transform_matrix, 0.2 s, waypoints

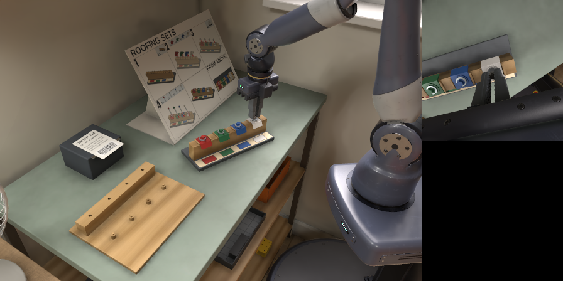R 343 -258 89, 1 -3 -100, -88 -48 1, 9. Base. Camera 554 616 672, -8 -79 -61, -100 9 1
matrix: 0.478 -0.878 0.006 0.343 -0.878 -0.478 -0.029 -0.258 0.028 0.008 -1.000 0.089; gripper: 0.009
base: 0.000 0.000 0.000

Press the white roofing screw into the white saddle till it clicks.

matrix: 0.478 -0.878 0.007 0.343 -0.878 -0.478 -0.029 -0.258 0.029 0.008 -1.000 0.076; gripper: 0.000
